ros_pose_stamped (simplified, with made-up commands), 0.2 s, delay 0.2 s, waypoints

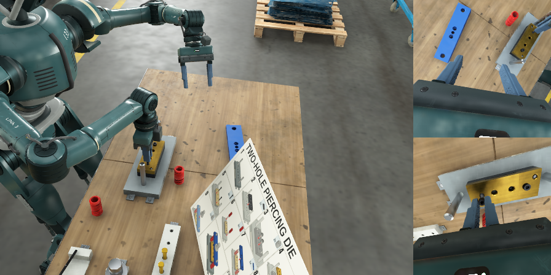R 432 -34 91, 1 0 -100, -24 97 0, 11. L 482 233 212, 31 -44 -84, -81 -58 0, 72. Base. Camera 876 -784 925, -24 71 -66, 93 37 6
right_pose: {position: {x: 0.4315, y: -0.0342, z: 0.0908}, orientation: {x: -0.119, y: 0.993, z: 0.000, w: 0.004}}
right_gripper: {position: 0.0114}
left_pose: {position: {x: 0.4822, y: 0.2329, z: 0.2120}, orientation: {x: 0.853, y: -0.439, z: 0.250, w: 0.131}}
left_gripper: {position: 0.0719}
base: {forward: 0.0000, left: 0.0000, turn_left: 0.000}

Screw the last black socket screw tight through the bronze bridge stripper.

right_pose: {position: {x: 0.4316, y: -0.0342, z: 0.0813}, orientation: {x: -0.119, y: 0.993, z: 0.001, w: 0.000}}
right_gripper: {position: 0.0000}
left_pose: {position: {x: 0.4822, y: 0.2327, z: 0.2123}, orientation: {x: 0.853, y: -0.439, z: 0.250, w: 0.131}}
base: {forward: -0.0003, left: 0.0000, turn_left: 0.000}
